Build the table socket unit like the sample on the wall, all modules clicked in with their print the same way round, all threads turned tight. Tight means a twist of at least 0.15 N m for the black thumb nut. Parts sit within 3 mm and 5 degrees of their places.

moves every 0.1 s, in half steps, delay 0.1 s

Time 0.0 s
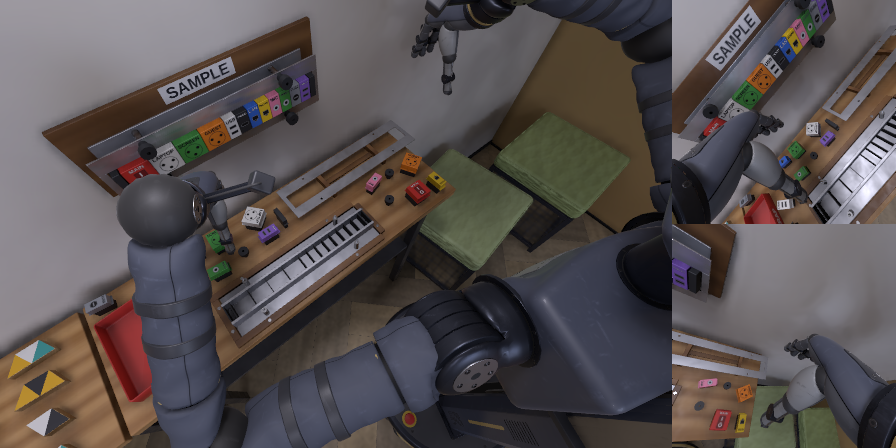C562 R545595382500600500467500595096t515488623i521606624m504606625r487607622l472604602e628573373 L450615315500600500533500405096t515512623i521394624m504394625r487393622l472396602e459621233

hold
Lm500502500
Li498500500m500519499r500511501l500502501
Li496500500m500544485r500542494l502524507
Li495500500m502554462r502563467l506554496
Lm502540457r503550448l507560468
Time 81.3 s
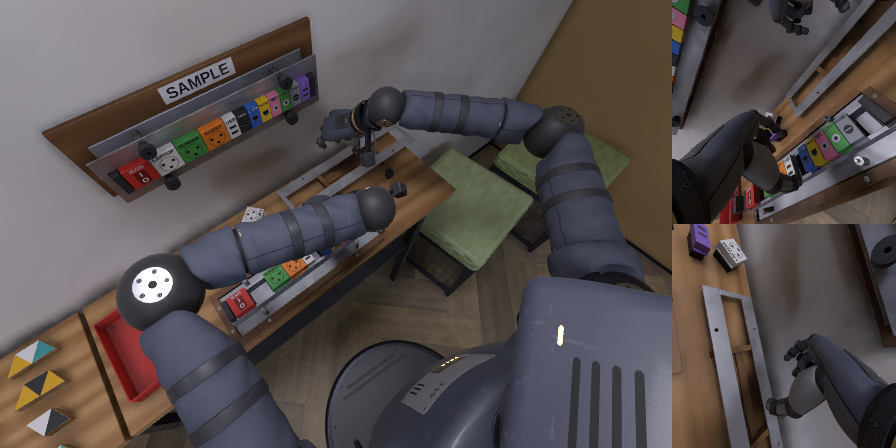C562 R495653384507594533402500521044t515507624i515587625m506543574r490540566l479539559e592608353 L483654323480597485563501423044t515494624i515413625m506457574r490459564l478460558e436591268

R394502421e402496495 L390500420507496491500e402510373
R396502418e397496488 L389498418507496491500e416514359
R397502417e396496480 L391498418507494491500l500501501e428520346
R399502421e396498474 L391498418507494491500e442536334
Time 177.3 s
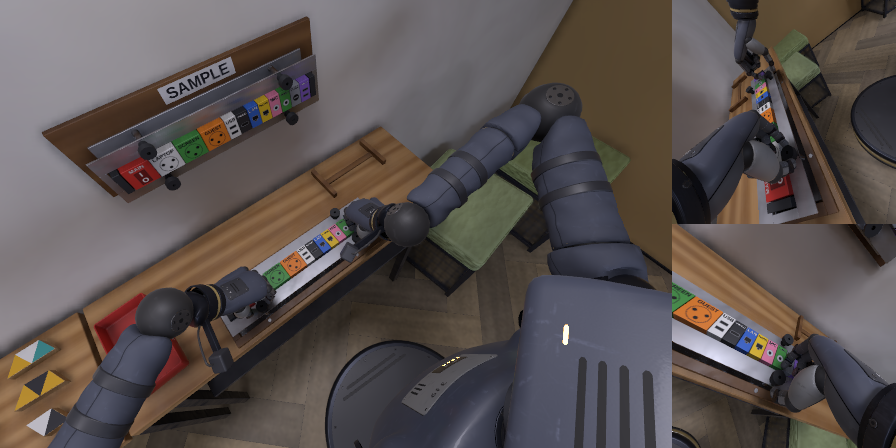C562 R510662329500600500448500585020t515522624i515571626m506543574r490540566l478539560e589596352 L458662289500600500426500433009t515470624i516436626m507456573r490460565l478461559e412616201

Lt503475490i504528488m500500497r500500497l501499497
Lt502483494i501519493m500500497r500500497l501500497
L502498499500508500500t502488496i499515495m500500497r500500497l501500498
L502498499500530500500t501486496i499517495m500500497r500500497l500500498
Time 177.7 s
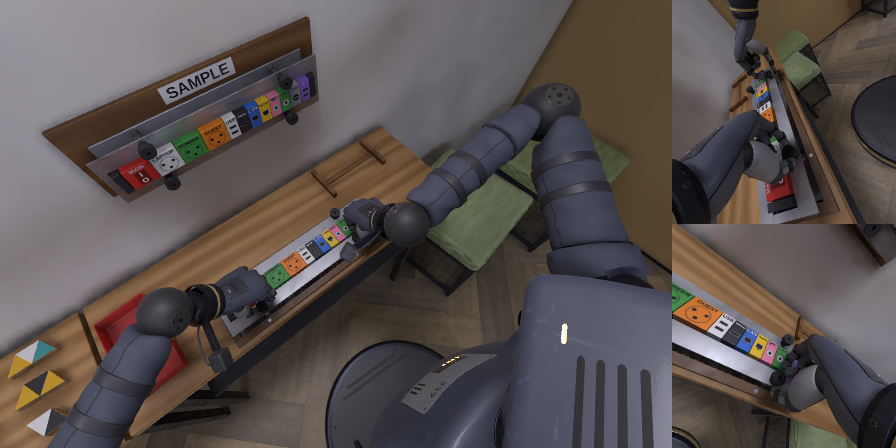C562 R510662329500600500448500585020t515522624i515571626m506543574r490540566l478539560e589596352 L458662289500600500425500434009t515470624i516437625m507456569r490460561l479461555e412616201

L500500500500548500500t502485496i502516495m500500497r500499497l500500498e495498532
R500500500 L500500500500558500500t501487497i502514496m500500497l500500498
L500498500500552500500m500500497r500499498l500499498
L500498500499532498500t498486495i503516494m500500497r500499498
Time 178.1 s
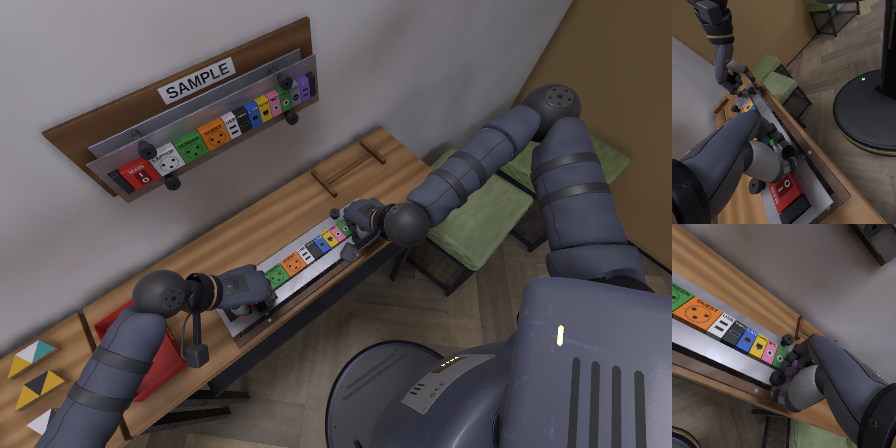C562 R510662329500600500448500585020t515522624i515571626m506543574r490540566l478539560e589596352 L458662290500600500406500466008t520470624i515437626m507456565r490459558l479460553e411617209

L501500497t496482494i504519493l500499499
Lt495480492i504523491m500499498r500499499l500499499
Lt495477491i504525489
Lt495474489i505528487r499499499
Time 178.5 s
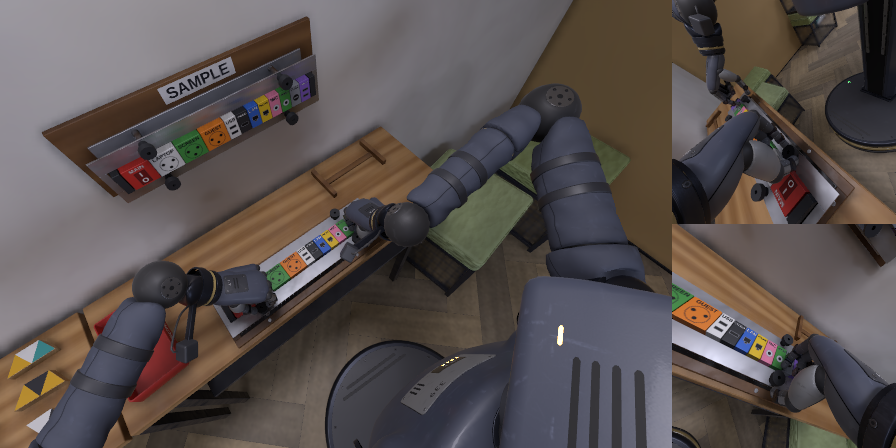C562 R510662329500600500448500585020t515522624i515571626m506543574r490540566l478539560e589596352 L458662289500600500405500470008t521469624i517437626m507455563r490458557l478459551e411617210

Lt496483494i502519493r500499499
Lt499495499i496506498r500501500
Lt501501500i498499500r500501501
Lt501502500i499497500
